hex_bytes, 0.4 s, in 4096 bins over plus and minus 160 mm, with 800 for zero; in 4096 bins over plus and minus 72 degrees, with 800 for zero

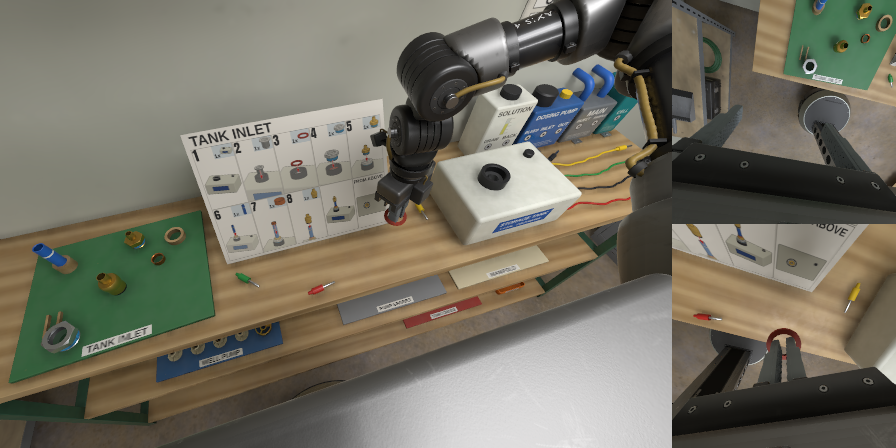R 124 489 368, 0 100 0, 69 0 72, 8. L -601 262 60, 0 100 0, 95 0 30, 110. Base. Camera 642, 0 82 57, 100 0 0

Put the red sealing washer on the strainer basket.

7A490F7C8800800800E667FD7FC800800800800000800800801
